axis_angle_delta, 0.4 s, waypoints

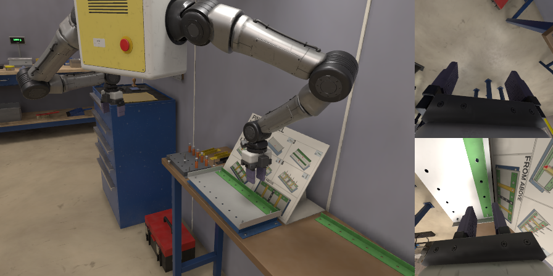R 188 -376 123, -2 -6 -100, 87 -49 2, 32. L 264 411 211, 0 0 -100, 0 -100 0, 94. Base. Camera -724 -710 625, 81 48 -35, 52 -85 3

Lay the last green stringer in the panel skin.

right position: -6.7 -10.7 -0.7; rotation: -0.95 0.30 0.07 8.4; gripper: 7.6
left position: 0.0 0.0 0.0
